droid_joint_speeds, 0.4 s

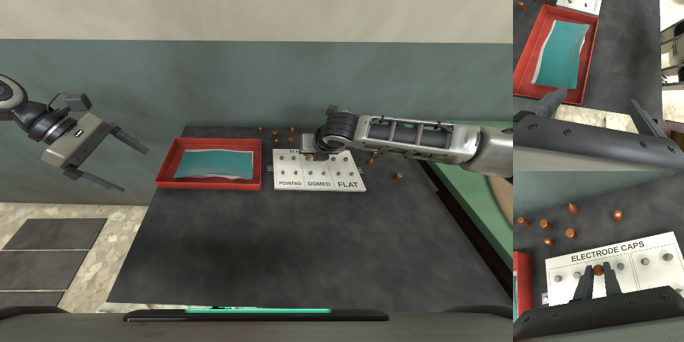R joints 73 46 -92 108 44 -69 73, 513 -179 49, 51 -1 -86, -2 -100 0, 19. L joints 91 83 -96 107 122 -73 -76, 369 295 145, -3 -57 -82, -100 6 0, 109. Torso joints 393. Base. Head 0 52. Camera 115 0 459, 61 0 -79, 0 -100 0

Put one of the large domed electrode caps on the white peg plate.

[-0.05, -0.02, -0.01, -0.04, -0.05, 0.03, 0.02, 1.00, 0.00, 0.00, 0.00, 0.00, 0.00, 0.00, 0.00, 0.01, 0.000, 0.000, 0.000, 0.000, 0.00, 0.00]
